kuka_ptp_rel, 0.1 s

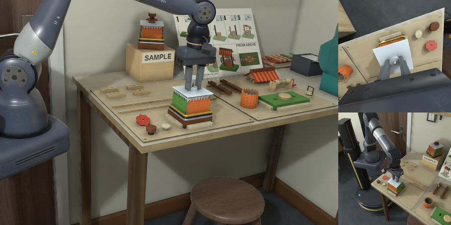R joints 43 36 71 0 74 -109, 428 -342 115, -1 1 -100, -92 40 1, 26. Torso joints 444. Base. Camera -542 -953 507, 75 53 -39, 60 -79 7

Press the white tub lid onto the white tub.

PTP_REL {A1 -0.04, A2 0.07, A3 0.19, A4 0.00, A5 -0.26, A6 0.04}
GRIP(14.6)
